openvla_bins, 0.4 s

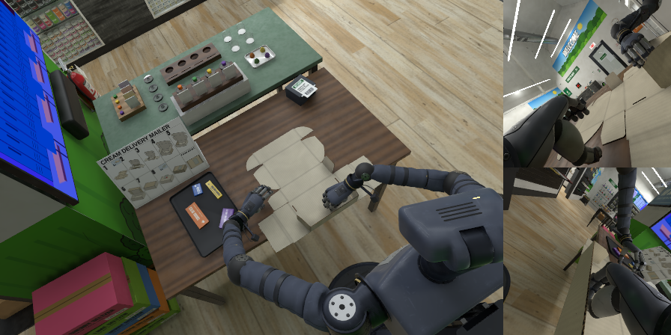R 350 168 1320, 2 52 86, -90 38 -20, 3, tips 15 38 125, 21 56 125, 4 56 126, -13 56 122, -28 58 110. L 66 139 1374, 49 -15 86, -40 83 38, 63, tips 15 -8 124, 21 -86 125, 4 -86 125, -13 -87 122, -27 -89 109. Base. Camera 2111, -19 -47 -86

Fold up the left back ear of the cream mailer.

128 129 126 128 128 128 7 128 128 128 128 128 128 128 128 128 128 128 128 128 128 128 129 129 127 128 128 128 169 128 128 128 128 128 128 128 128 128 128 128 128 128 128 128 128 128 128
